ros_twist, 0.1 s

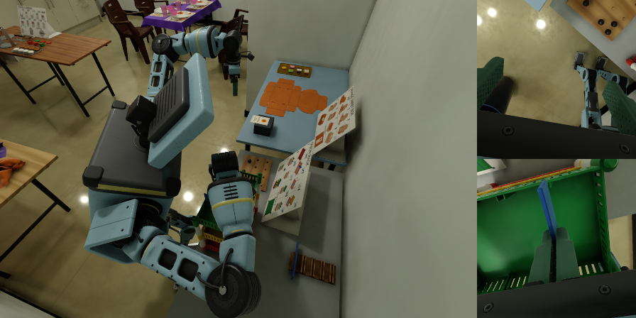R 334 -141 376, 4 -2 -100, -45 -89 0, 3. L 412 434 482, 0 0 -100, 0 -100 0, 110. Base. Camera 313 -544 1070, 8 65 -75, 99 -12 0

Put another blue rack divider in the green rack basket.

right_twist: {linear: {x: -0.009, y: 0.003, z: -0.022}, angular: {x: 0.00, y: 0.00, z: 0.00}}
right_gripper: {position: 0.000}
left_twist: {linear: {x: 0.000, y: 0.000, z: 0.000}, angular: {x: 0.00, y: 0.00, z: 0.00}}
left_gripper: {position: 0.110}
cmd_vel: {linear: {x: 0.000, y: 0.000}, angular: {z: 0.00}}
